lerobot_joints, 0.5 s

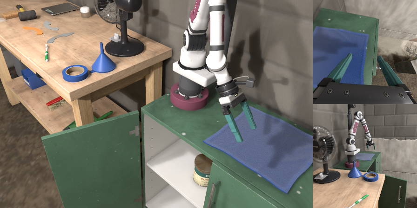R joints -55 17 140 -60 -26 -141, 144 357 932, 0 62 -79, 100 6 4, 80. Camera 816 633 1540, -55 -57 -60, -73 69 1
{"j1.pos": -55.1, "j2.pos": 16.7, "j3.pos": 140.1, "j4.pos": -60.1, "j5.pos": -26.3, "j6.pos": -141.0, "grip.pos": 100}

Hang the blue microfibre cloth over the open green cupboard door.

{"j1.pos": -55.7, "j2.pos": 18.3, "j3.pos": 140.8, "j4.pos": -61.3, "j5.pos": -30.8, "j6.pos": -140.1, "grip.pos": 93}
